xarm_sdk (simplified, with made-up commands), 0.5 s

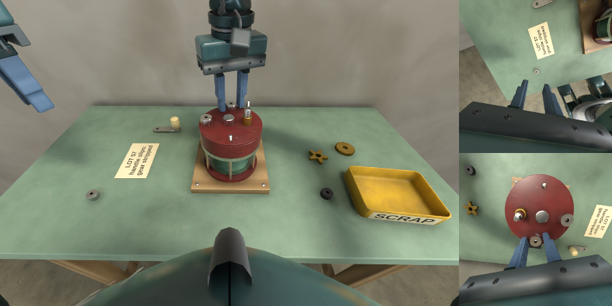R 453 -3 153, 0 0 -100, -35 94 0, 30. L 358 285 216, 0 0 -100, -53 -85 0, 30. Base. Head 0 46. Camera 110 0 356, 70 0 -72, 0 -100 0
right.set_servo_cartesian([453.4, -3.0, 152.7, -179.8, 0.0, -159.7])
right.set_gripper_position(234)
left.set_servo_cartesian([357.7, 285.4, 216.1, 180.0, 0.0, -32.0])
left.set_gripper_position(235)
base.move(0.0, 0.0, 0.0)
head.move(0.0, 45.8)

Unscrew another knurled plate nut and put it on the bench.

right.set_servo_cartesian([453.3, -2.8, 152.4, -179.8, 0.0, -226.8])
left.set_servo_cartesian([357.7, 285.1, 216.4, 180.0, 0.0, -32.0])
head.move(0.0, 45.7)
